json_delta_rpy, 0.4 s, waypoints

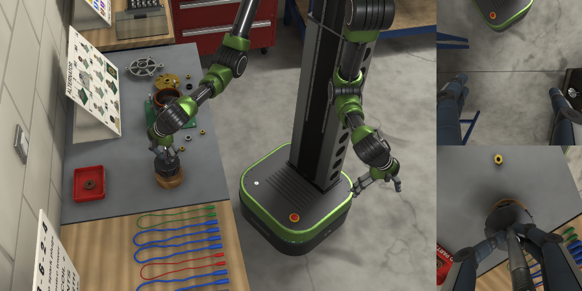R 662 -82 119, -2 4 -100, -49 87 4, 7, tips 0 -12 144, 12 13 146, -12 12 146. L 199 481 100, 0 0 -100, -81 59 0, 126, tips 0 75 145, 12 -74 147, -12 -74 147. Base. Camera 1175 893 1439, -40 -52 -76, -77 63 -3

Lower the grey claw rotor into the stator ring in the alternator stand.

{"right": {"position": {"x": -20.9, "y": -29.0, "z": 59.7}, "rotation": {"roll": 0.1, "pitch": -0.4, "yaw": 0.2}, "grip": 0.00, "thumb": {"thumb_x": 0.0, "thumb_y": 31.0, "thumb_z": -20.0}, "index": {"index_x": 0.0, "index_y": -27.7, "index_z": -14.9}, "middle": {"middle_x": 0.0, "middle_y": -27.2, "middle_z": -15.0}}, "left": {"position": {"x": -1.5, "y": 0.0, "z": 0.1}, "rotation": {"roll": 0.0, "pitch": -0.1, "yaw": 0.0}}, "base": {"forward": 0.1, "left": -0.1, "turn_left": 0.0}}
